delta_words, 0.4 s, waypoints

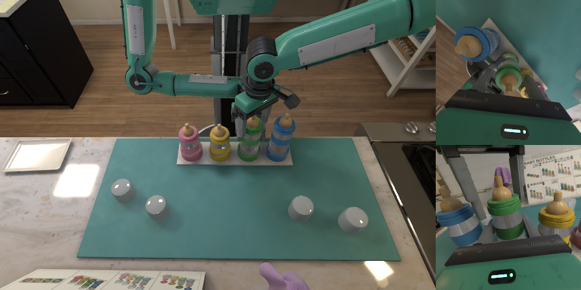R 87 560 450, -2 3 -100, -100 0 2, 59. L 89 513 453, 0 100 -1, -80 -1 -60, 73. Base. Camera 668, -2 80 60, 100 2 0

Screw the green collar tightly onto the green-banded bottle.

R down 1 tipaway 0 close 9 L down 1 tipaway 0 close 19 B500500500
